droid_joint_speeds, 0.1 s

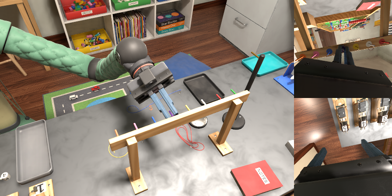R joints 86 11 -61 74 77 -116 58, 885 54 178, 0 0 -100, 0 100 0, 110. L joints 12 52 27 106 52 -57 -22, 753 763 177, 97 10 -23, 0 92 39, 9. Torso joints 455. Camera 1037 585 586, -63 26 -73, 40 92 -1

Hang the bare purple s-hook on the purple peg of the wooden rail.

[0.00, 0.00, 0.00, 0.00, 0.00, 0.00, 0.00, 0.00, 0.01, 0.00, -0.02, -0.01, 0.00, 0.01, 0.00, 0.92, 0.000]
